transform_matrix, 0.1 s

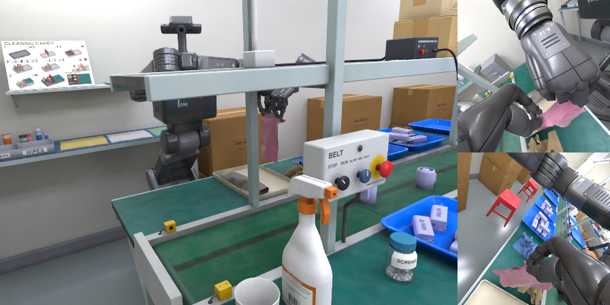R 395 204 251, 11 0 -99, 3 100 0, 0, tips 17 42 125, 24 53 125, 7 50 126, -10 43 56, -22 42 51. L 489 201 253, -10 0 -100, 3 100 0, 0, tips 16 -31 125, 24 -46 124, 7 -45 124, -10 -43 56, -22 -42 51. Base. Camera 1482 -620 461, -83 49 -27, 51 86 -5
right matrix: -0.994 0.031 0.107 0.395 0.031 1.000 -0.004 0.204 -0.107 -0.001 -0.994 0.251; gripper: 0.000; thumb: 0.017 0.042 0.125; index: 0.024 0.053 0.125; middle: 0.007 0.050 0.126; ring: -0.010 0.043 0.056; little: -0.022 0.042 0.051
left matrix: -0.995 0.031 -0.099 0.489 0.031 1.000 0.001 0.201 0.099 -0.002 -0.995 0.253; gripper: 0.000; thumb: 0.016 -0.031 0.125; index: 0.024 -0.046 0.124; middle: 0.007 -0.045 0.124; ring: -0.010 -0.043 0.056; little: -0.022 -0.042 0.051
base: 0.000 0.000 0.000

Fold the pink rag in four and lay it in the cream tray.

right matrix: -0.994 0.030 0.108 0.395 0.030 1.000 -0.003 0.204 -0.108 0.001 -0.994 0.251; gripper: 0.001; thumb: 0.017 0.061 0.117; index: 0.022 0.045 0.122; middle: 0.005 0.040 0.120; ring: -0.010 0.042 0.056
left matrix: -0.995 0.032 -0.099 0.490 0.032 0.999 0.001 0.200 0.099 -0.002 -0.995 0.253; thumb: 0.017 -0.050 0.118; index: 0.021 -0.039 0.121; middle: 0.005 -0.039 0.120; ring: -0.010 -0.043 0.055; little: -0.021 -0.042 0.051
